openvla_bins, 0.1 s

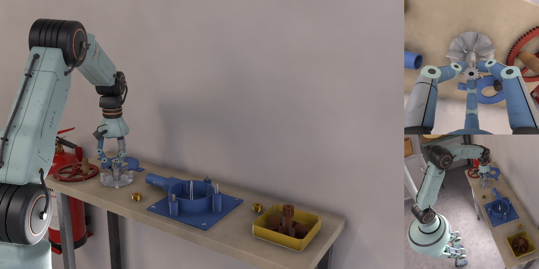R -273 85 1413, 0 95 32, -65 -25 72, 18, tips 0 -17 146, 14 8 146, -15 9 146. Base. Camera 606, 0 -95 -32

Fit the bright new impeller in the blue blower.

128 126 127 128 128 128 6 128 128 128 128 128 128 128 128 128 128 128 128
